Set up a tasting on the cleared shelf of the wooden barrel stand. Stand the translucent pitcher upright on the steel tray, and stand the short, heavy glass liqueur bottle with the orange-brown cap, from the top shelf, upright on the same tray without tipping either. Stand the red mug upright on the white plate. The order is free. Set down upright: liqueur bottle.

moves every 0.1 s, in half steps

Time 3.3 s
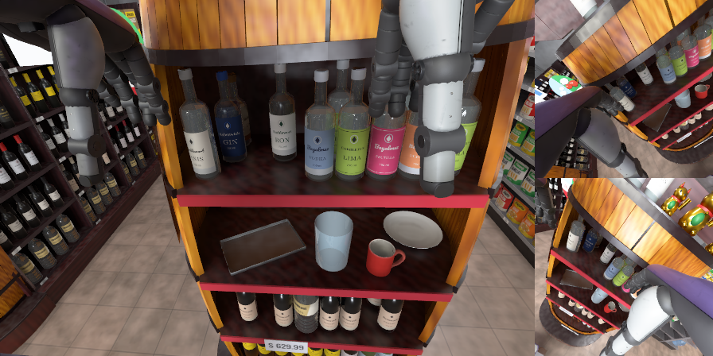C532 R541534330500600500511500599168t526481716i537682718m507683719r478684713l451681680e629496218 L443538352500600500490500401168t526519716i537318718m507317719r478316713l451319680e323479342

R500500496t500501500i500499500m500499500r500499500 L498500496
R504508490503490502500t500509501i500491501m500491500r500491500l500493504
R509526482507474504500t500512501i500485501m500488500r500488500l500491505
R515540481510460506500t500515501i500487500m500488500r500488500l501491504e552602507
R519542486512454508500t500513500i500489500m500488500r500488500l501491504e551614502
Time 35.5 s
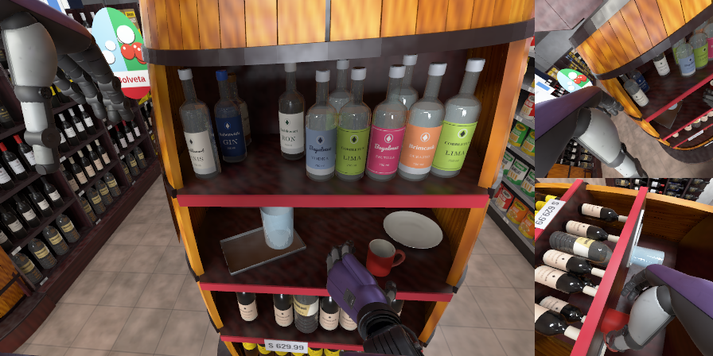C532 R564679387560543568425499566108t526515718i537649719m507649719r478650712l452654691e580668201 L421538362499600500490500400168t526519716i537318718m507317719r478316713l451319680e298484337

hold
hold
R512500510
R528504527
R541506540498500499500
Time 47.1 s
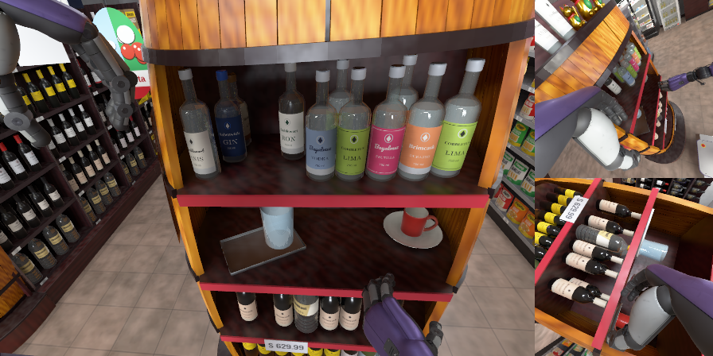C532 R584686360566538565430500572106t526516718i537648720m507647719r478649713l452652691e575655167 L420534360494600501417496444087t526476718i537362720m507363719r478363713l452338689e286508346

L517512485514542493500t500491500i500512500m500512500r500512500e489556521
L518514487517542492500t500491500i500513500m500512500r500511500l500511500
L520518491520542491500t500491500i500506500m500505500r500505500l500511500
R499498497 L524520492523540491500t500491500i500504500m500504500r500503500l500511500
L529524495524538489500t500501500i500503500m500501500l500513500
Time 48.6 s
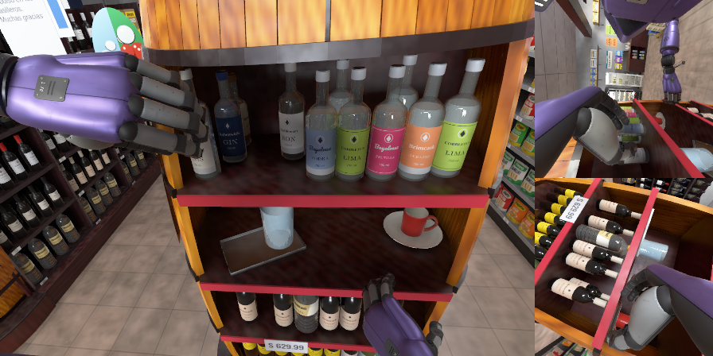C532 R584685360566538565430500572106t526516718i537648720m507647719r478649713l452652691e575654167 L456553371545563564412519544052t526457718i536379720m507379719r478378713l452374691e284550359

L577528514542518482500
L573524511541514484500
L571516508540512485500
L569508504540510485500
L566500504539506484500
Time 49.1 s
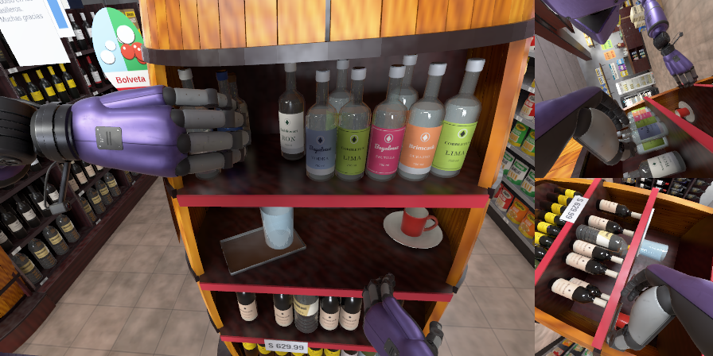C532 R584685360566538565430500572106t526516718i537648720m507647719r478649713l452652691e575654167 L476556376559529575420510559052t526457718i536379720m507379719r478378713l452374691e296570365

L562496504537502486500
L557494503536498488500
L554494504535494487500
L548494502532492487500
L539496501529488488500
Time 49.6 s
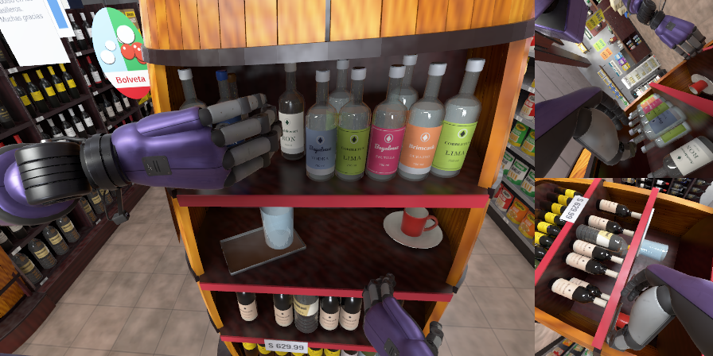C532 R584686360566538565430500572106t526516718i537648720m507647719r478649713l452652691e575655167 L490552380557497582418501557052t526457718i536379720m507379719r478378713l452374691e315591368

L532496499527484487500
L522500495523480486500
L513502494519478489500
L504502512512474493500
L495502537507470497500
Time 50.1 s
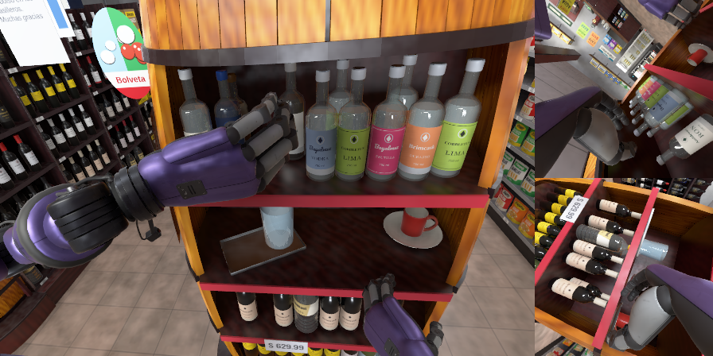C532 R584686360566538565430500572106t526516718i537648720m507647719r478649713l452652691e575655167 L494550383539476589408500540052t526457718i536379720m507379719r478378713l452374691e334613364

L492500554503468499500
L491500556500466500500
L491498551500466500500
L490498548500466500500e548502500
L490498548500466500500
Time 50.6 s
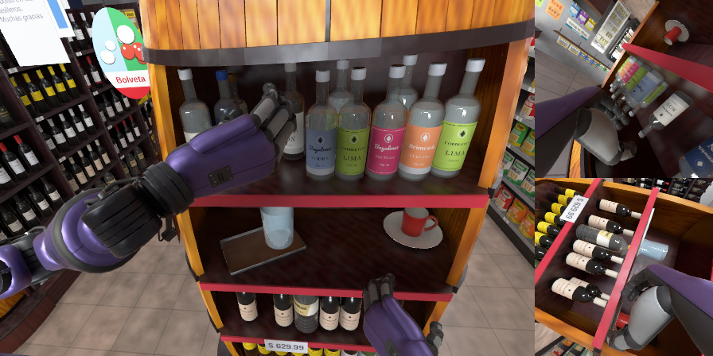C532 R584686360566538565430500572106t526516718i537648720m507647719r478649713l452652691e575655167 L489550399510475596401500511052t526457718i536379720m507379719r478378713l452374691e350617363

L491498551500466500500
L493498552500466500500
L493498552500466500500
L491498551500466500500
L490498553500466500500
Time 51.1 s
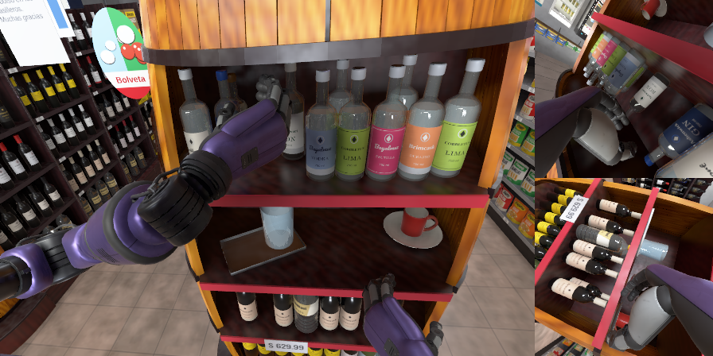C532 R584685360566538565430500572106t526516718i537648720m507647719r478649713l452652691e575655167 L484550414479475595402500478052t526457718i536379720m507379719r478378713l452374691e367616362

L489498557500468500500e535472505
L489498557500470500500e519442522
L488496552500476500500e505428529
L486496544498482499500e499430528
L491496525498490499500e491458518
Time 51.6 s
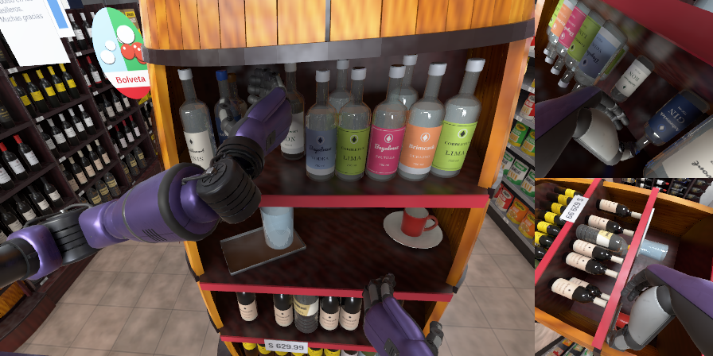C532 R584686360566537565430500572106t526516718i537648720m507647719r478649713l452652691e575655167 L479551429454475585412501452052t526457718i536379720m507379719r478378713l452374691e375602366

hold
hold
L500496493
hold
hold
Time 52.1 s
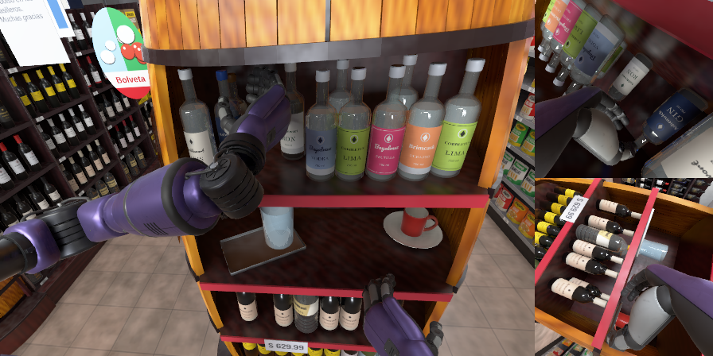C532 R584685360566537565430500572106t526516718i537648720m507647719r478649713l452652691e575654167 L478550430453476585413500452052t526457718i536379720m507379719r478378713l452374691e375600367

L498498499
L499496497
hold
hold
hold
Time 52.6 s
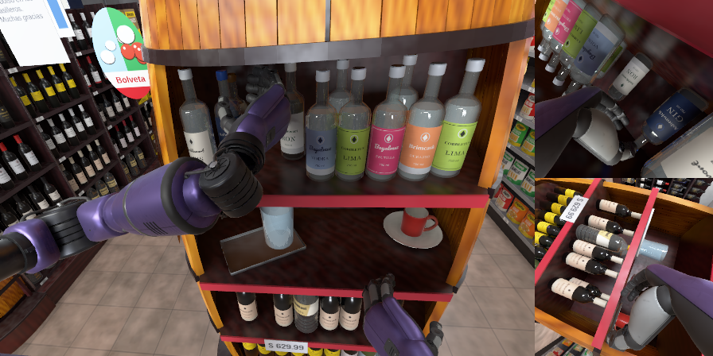C532 R584685360566538565430500572106t526516718i537648720m507647719r478649713l452652691e575654167 L478550430453476585412500452052t526457718i536379720m507379719r478378713l452374691e375600367

L496498507500494500500e497488505
L490498520500488500500e499472509
L486496529500484500500e501456513
L483496534499482502500e507452512
L481498538499480502500e510446511
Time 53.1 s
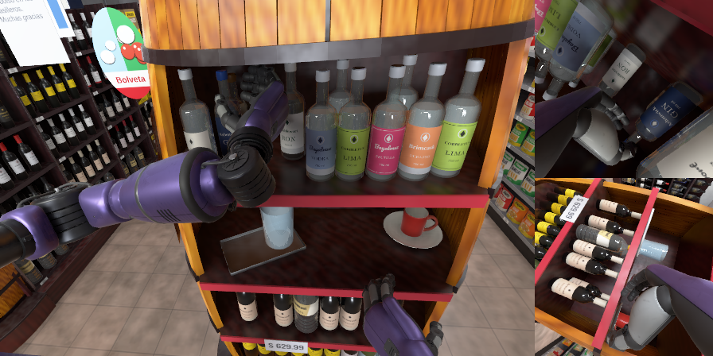C532 R584686360566537565430500572106t526516718i537648720m507647719r478649713l452652691e575655167 L474550437442475578420500440052t526457718i536379720m507379719r478378713l452374691e377591369

L481498538498480499500e511444509
L481496533498484499500e509446508
L482496529496488500500t500497500i500503500m500503500r500503500l500503500e503456507
L484496521497492501500t500495499i500503499m500501499e501464506
L489496514498494499500t500498500i500502500m500502500e501476503
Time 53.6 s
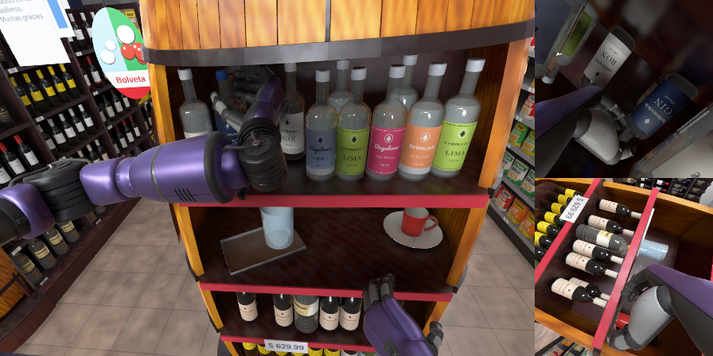C532 R584686360566537565430500572106t526516718i537648720m507647719r478649713l452652691e575655167 L469550445431474568430500429046t526454717i536382719m507381719r478381713l452377691e380576371

Lt500496499i500503499m500501500e499490502
L498496499t500501500i500501500
Lt500497500i500502500
Lt500503501i500498501m500499501
Lt500498500i500501500m500501500
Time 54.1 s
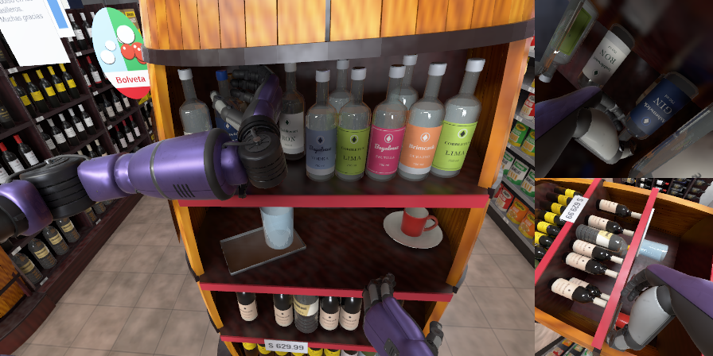C532 R584685360566537565430500572106t526516718i537648720m507647719r478649713l452652691e575655167 L468550446431476568430500429045t526453717i536383720m507381720r478381713l452377691e380573372

L500498496t500502500i500499500m500501500
L503498495t500501500
hold
L500498496
hold
hold
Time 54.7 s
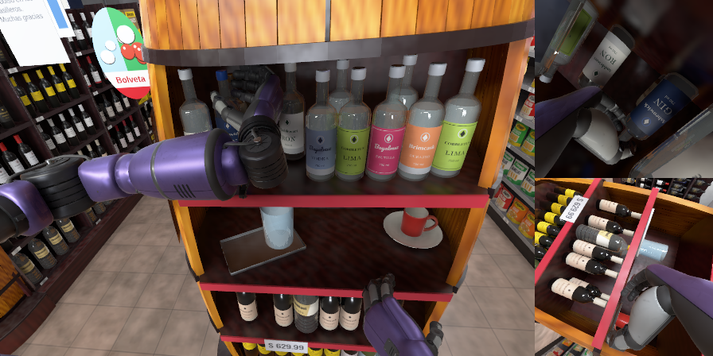C532 R584685360566538565430500572106t526516718i537648720m507647719r478649713l452652691e575655167 L469550446431476568430500429045t526454717i536382719m507382719r478381713l452377691e380573372

L498498496t500493500i500508500m500508500r500508500l500509500e500502500
Lt500489500i500512500m500512500r500512500l500512500e497494501
L496496495t500489500i500512500m500512500r500512500l500513500e499486502
Lt499500500i500500499m500505500r500505500l500507499e502484501
Lt500497499i500504499m500501499r500505500l501505500e502492501
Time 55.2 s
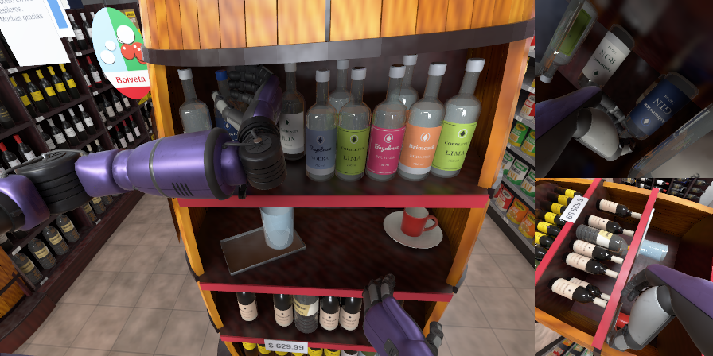C532 R584686360566537565430500572106t526516718i537648720m507647719r478649713l452652691e575654167 L468550446431475568430500429029t526447718i536390720m507393720r478394713l451392691e379570372

Lt501488497i500509498m500503498
Lt502480494i500514496m500506497
Lt502477493i500515495m500507497
Li499516495m500508497r500501500l500501500
hold
hold
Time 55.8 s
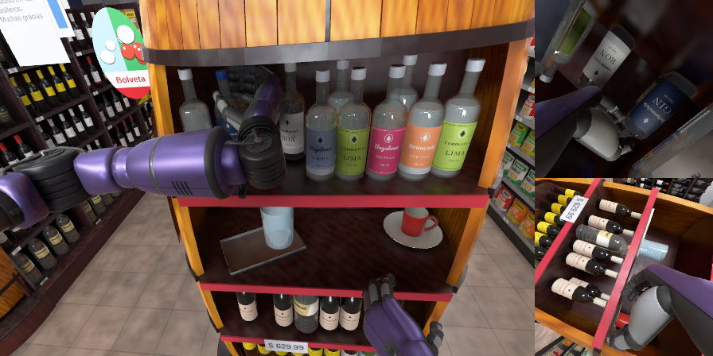C532 R584685360566538565430500572106t526516718i537648720m507647719r478649713l452652691e575655167 L468550446431475568430500429026t527444717i536391720m507393719r478398713l452395692e379568372

Lr500503499
hold
L497498498
L497492498
L498484499
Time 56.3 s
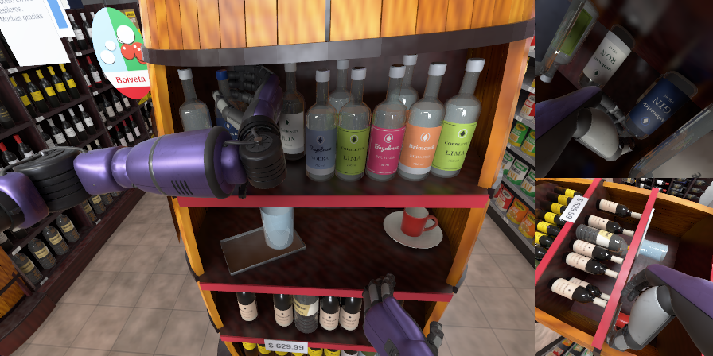C532 R584686360566538565430500572106t526516718i537648720m507647719r478649713l452652691e575655167 L468550446431476568430500429025t527444717i536392719m507393719r478399712l452395692e379568372

L498474499
L498468496t499478494i500512497
L500472493501500498500
hold
L499488494t495479493r500501500
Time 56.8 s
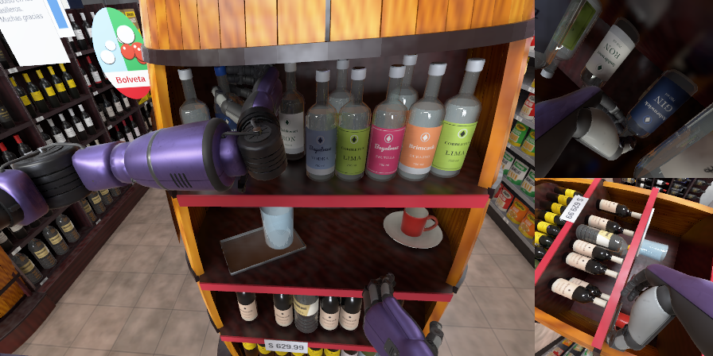C532 R584685360566538565430500572106t526516718i537648720m507647719r478649713l452652691e575655167 L468546446431476568430500429024t531444717i536394720m507393719r478400712l452395692e380566372

hold
L499490494
L501492479502506501500
L508492462502514501500t494479493
L512492448502522501500
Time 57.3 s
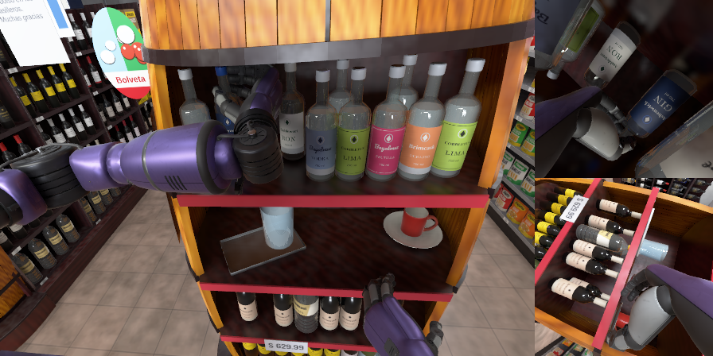C532 R584686360566538565430500572106t526516718i537648720m507647719r478649713l452652691e575655167 L469546444435476572426500432024t531444717i536393720m507393719r478401712l452395692e377567373

L512488441500524500500
L513486432500528500500t493479493e454508509
L516486427501532498500e447508509
L517488421501534498500e445510508
L516492420501534498500e445518505
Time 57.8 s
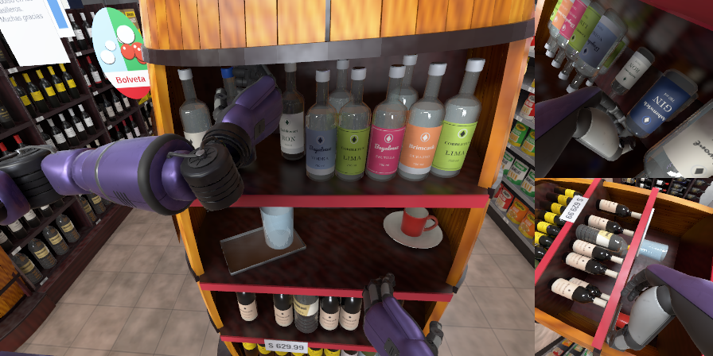C532 R584686360566538565430499572106t526516718i537648720m507647719r478649713l452652691e575655167 L475545427459475588409500458024t530444717i536394720m507393719r478401712l452395692e363568375

L515492421500534500500t492479493e440516504
L514492426500534500500e438512503
L512494429501534498500e435516501
L512492429501534498500e432512499
L511492431501534498500e422508500
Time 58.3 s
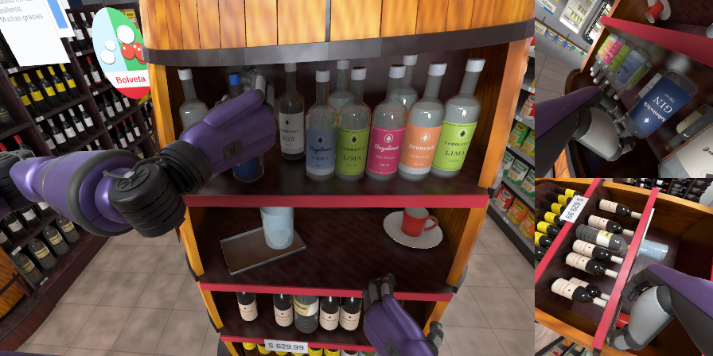C532 R584685360566538565430499572106t526516718i537648720m507647719r478649713l452652691e575654167 L482545409492476597400500491024t529444717i536394720m507393719r478400712l452395692e347570376

L508492432500536500500t492479494e417506497
L509494434500536500500e411508495
L509490434501538498500e409506490
L507492433500538500500
L506492431500536500500
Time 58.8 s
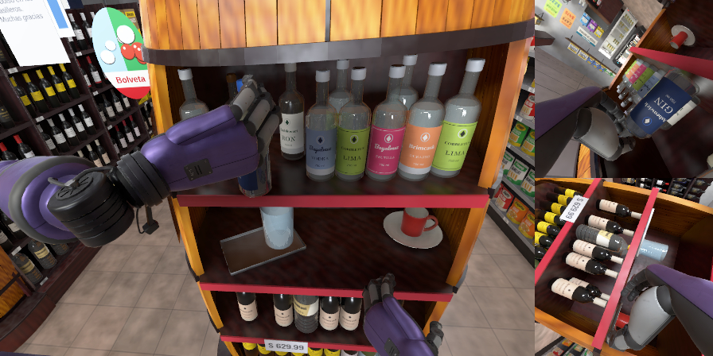C532 R584685360566537565430499572106t526516718i537648720m507647719r478649713l452652691e575654167 L486545392525476594403500525024t527444717i536394720m507393719r478400712l452395692e328570375

L507492433500532500500
L510492440503528499500
L515496455501522498500
L517504466500516500500e474516493
L520514477500512500500e485524493
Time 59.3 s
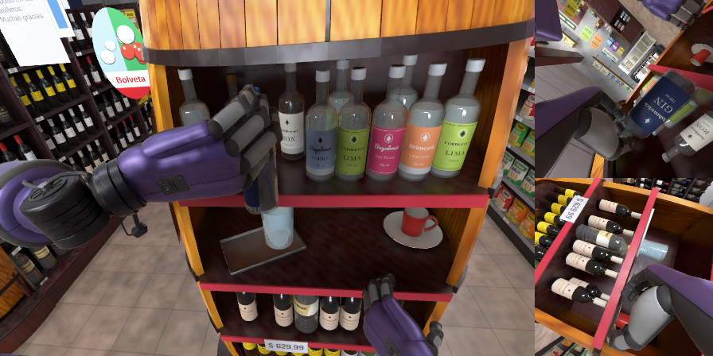C532 R584686360566538565430499572106t526516718i537648720m507647719r478649713l452652691e575655167 L490546378546476586412499547023t526444717i536394720m507393719r478401712l452395692e318571372

L522524483501508498500e492538495
L521540490
L520554491500502500500
L519568493
L518578495e495580482
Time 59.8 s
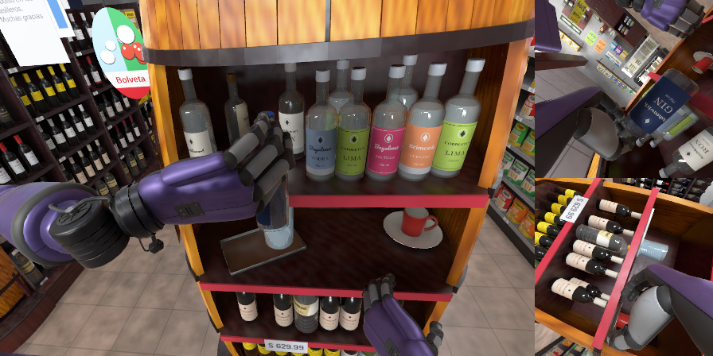C532 R584686360566538565430500572106t526516718i537648720m507647719r478649713l452652691e575655167 L496559376548476584413500550023t526444717i536394720m507393719r478401712l452395692e321585371

L516592494e492588476
L516598494e491594470
L516604494e490592467
L516602494e492586464
L516604494501500503500e491580461
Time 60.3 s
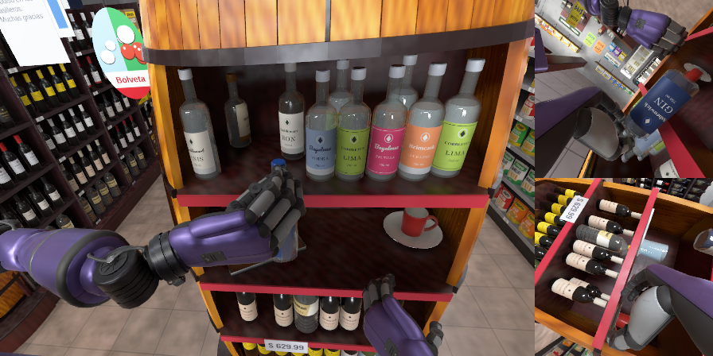C532 R584686360566538565430500572106t526516718i537648720m507647719r478649713l452652691e575655167 L500587376548475584413500550023t526444717i536394720m507393719r478401712l452395692e322612363

L517604496501498503500e495578459
L517602504499496502500e501574458
L517600511499494502500e507568459
L516592515499492502500e514560464
L515584517501490503500e519552467
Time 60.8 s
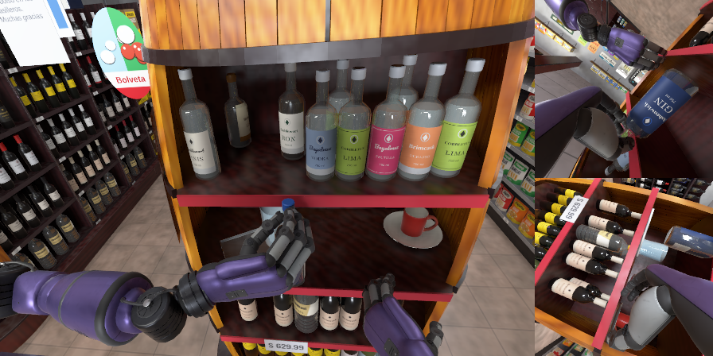C532 R584686360566538565430500572106t526516718i537648720m507647719r478649713l452652691e575655167 L505616378544475586411500545023t526444717i536394720m507393719r478401712l452395692e325635350

L517568518499488502500e526540474
L516554520499486502500e531528482
L517536522498486503500r500502499
L516524527498484503500
L521512535499480502500
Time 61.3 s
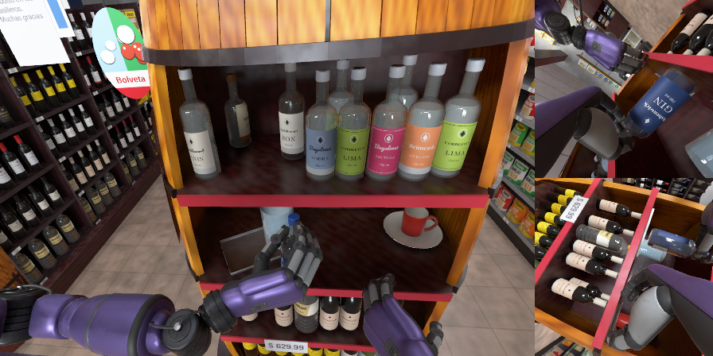C532 R584686360566538565430500572106t526516718i537648720m507647719r478649713l452652691e575654167 L508632385532475591406500533023t526444717i536394720m507393719r478402712l452395692e334646342

L524506541499474502500
L525504547497470501500
L525508549497472501500e582512491
L521504549500476500500e570502498
L514498545500482500500e556494502
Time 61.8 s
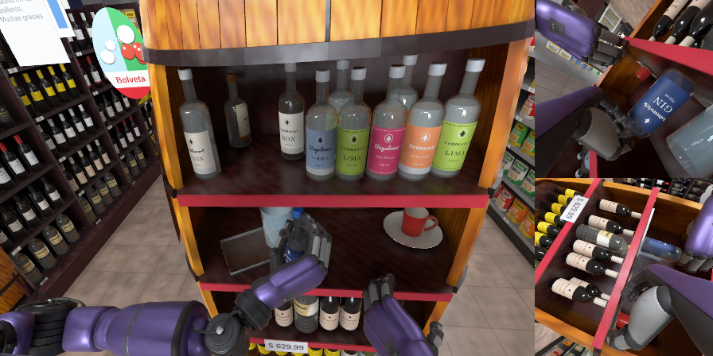C532 R584686360566538565430500572106t526516718i537648720m507647719r478649713l452652691e575655167 L513637399508475596400500508023t526444717i536394720m507393719r478402711l452395692e354653337

L511494535497488501500e539488506
L508494524497494501500e525488509
L504496512500496500500e512488510
L500502507
L501502503
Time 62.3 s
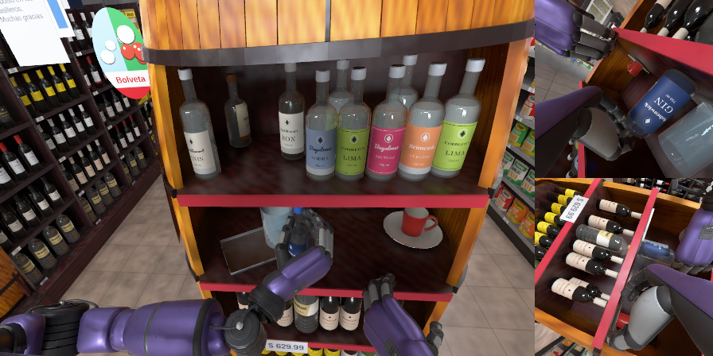C532 R584686360566538565430499572106t526516718i537648720m507647719r478649713l452652691e575654167 L514639406499475597400500499023t526444717i536394720m507393719r478402711l452395692e361653335

L500500500
L499502497
hold
Lt498480494
hold
L499502497t499485495i500508497m501506498
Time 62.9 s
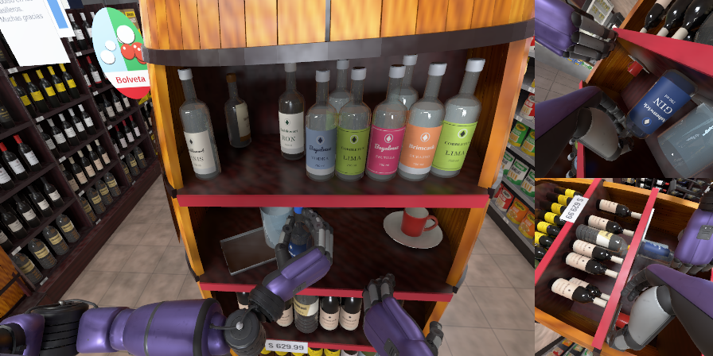C532 R584686360566537565430500572106t526516718i537648720m507647719r478649713l452652691e575654167 L514639406500475597400500500023t525444717i536395719m507393719r478402711l452395692e361653335

Lt499495498i500503499m500502499r501500500
Lt500501500i500499500m500499500r500499500l500499500
Lt500502500i500498500m500498500r500497500l500497500
Lt500502500i500497500m500496500r499496500l500496500
Lt500503500i500496500m500496500r500495500l500495500
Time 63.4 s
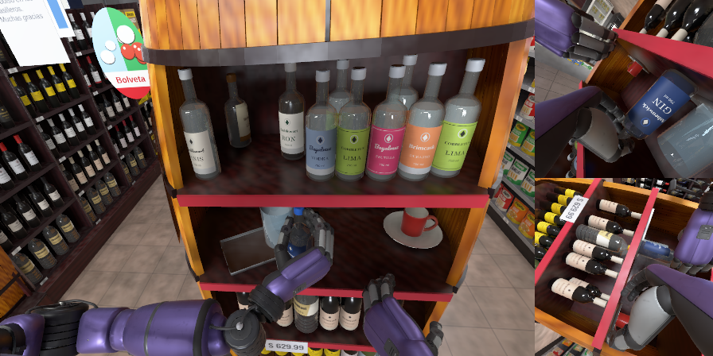C532 R584686360566538565430500572106t526516718i537648720m507647719r478649713l452652691e575654167 L514640406500475597400500500031t524448717i536391719m507390719r478398711l452392692e361653335

Lt501504500i500494500m500496500r500488501l500489500
Lt502503500m500497500r500486501
Lt502501500r500489501
L499498497r500497500
Lt500504500i500496500m500495500r500497500l500496500
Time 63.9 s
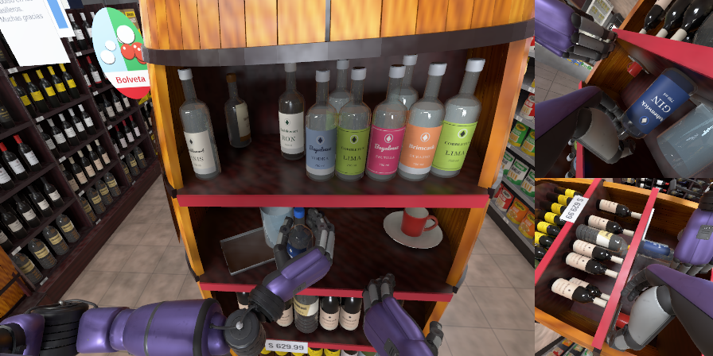C532 R584686360566538565430500572106t526516718i537648720m507647719r478649713l452652691e575654167 L514640406500475597400500500038t526451717i536386719m507386719r478383712l452381692e361653335

Lt500506500i500494500m500494500r500496500l500494500
hold
hold
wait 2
L499498494
L499498487
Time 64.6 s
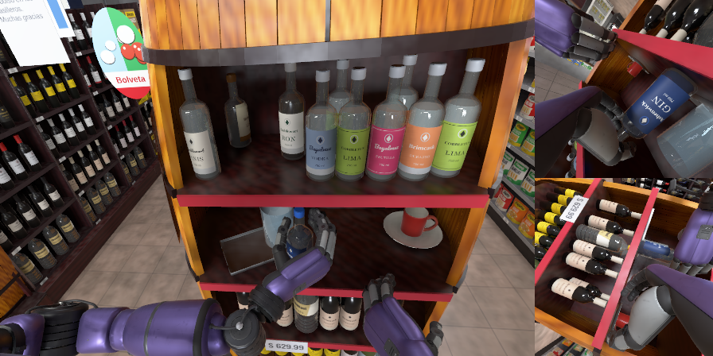C532 R584686360566538565430500572106t526516718i537648720m507647719r478649713l452652691e575654167 L514640406500475597400500500050t526456717i536380719m507380719r478379713l452376692e361653335

L500496478
L499496471
L501496469
L497494467500504500500
L494490465503510499500
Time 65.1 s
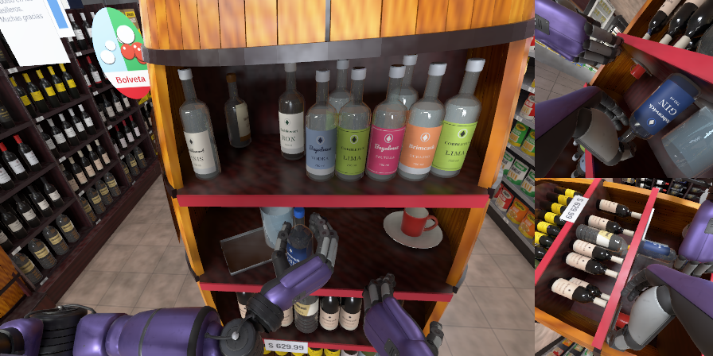C532 R584686360566538565430499572106t526516718i537648720m507647719r478649713l452652691e575655167 L514639399503475597400500503050t526456717i536380719m507380719r478379713l452376692e360655333

L487484468503516499500e457482527
L483480475504518500500
L489484488
hold
L502500497501500498500
